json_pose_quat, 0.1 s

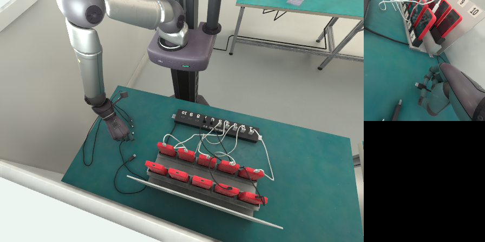R 480 -107 24, 6 7 -100, 61 79 9, 2, tips 17 34 106, 20 56 108, 7 45 63, -10 43 56, -22 41 51. Base. Camera 678 256 754, -42 -18 -89, -28 96 -6
{"arm": {"position": [0.480, -0.107, 0.024], "rotation": [0.016, 0.324, 0.945, 0.040], "gripper": 0.002, "thumb": [0.017, 0.034, 0.106], "index": [0.020, 0.056, 0.108], "middle": [0.007, 0.045, 0.063], "ring": [-0.010, 0.043, 0.056], "little": [-0.022, 0.041, 0.051]}, "base": [0.000, 0.000, 0.000]}

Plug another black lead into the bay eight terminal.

{"arm": {"position": [0.480, -0.106, 0.028], "rotation": [0.015, 0.324, 0.945, 0.040], "gripper": 0.000, "thumb": [0.019, 0.043, 0.102], "index": [0.021, 0.044, 0.100], "middle": [0.007, 0.044, 0.063], "little": [-0.021, 0.041, 0.051]}}
